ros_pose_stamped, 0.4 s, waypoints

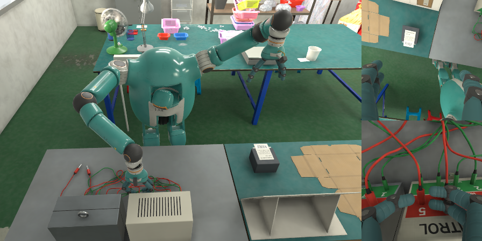R 585 -198 121, 9 -1 -100, 16 99 1, 20, tips 0 -19 130, 12 18 131, -12 18 131. L 397 383 522, 0 0 -100, 0 -100 0, 126, tips 0 75 145, 12 -74 147, -12 -74 147. Base. Camera 1204 -163 1052, -74 17 -65, 21 98 2
right_pose: {position: {x: 0.5850, y: -0.1975, z: 0.1214}, orientation: {x: 0.083, y: 0.995, z: 0.001, w: 0.047}}
right_gripper: {position: 0.0202}
right_thumb: {thumb_x: 0.0000, thumb_y: -0.0192, thumb_z: 0.1296}
right_index: {index_x: 0.0115, index_y: 0.0184, index_z: 0.1305}
right_middle: {middle_x: -0.0115, middle_y: 0.0178, middle_z: 0.1307}
left_pose: {position: {x: 0.3975, y: 0.3827, z: 0.5220}, orientation: {x: 1.000, y: 0.000, z: 0.002, w: 0.001}}
left_gripper: {position: 0.1261}
left_thumb: {thumb_x: 0.0000, thumb_y: 0.0751, thumb_z: 0.1454}
left_index: {index_x: 0.0115, index_y: -0.0741, index_z: 0.1465}
left_middle: {middle_x: -0.0115, middle_y: -0.0741, middle_z: 0.1465}
base: {forward: 0.0000, left: 0.0000, turn_left: 0.000}

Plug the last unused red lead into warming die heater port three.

right_pose: {position: {x: 0.5443, y: -0.2195, z: 0.1440}, orientation: {x: 0.216, y: 0.975, z: -0.007, w: 0.046}}
right_gripper: {position: 0.0189}
right_index: {index_x: 0.0115, index_y: 0.0181, index_z: 0.1304}
right_middle: {middle_x: -0.0115, middle_y: 0.0176, middle_z: 0.1306}
left_pose: {position: {x: 0.3977, y: 0.3820, z: 0.5213}, orientation: {x: 1.000, y: 0.000, z: 0.000, w: 0.000}}
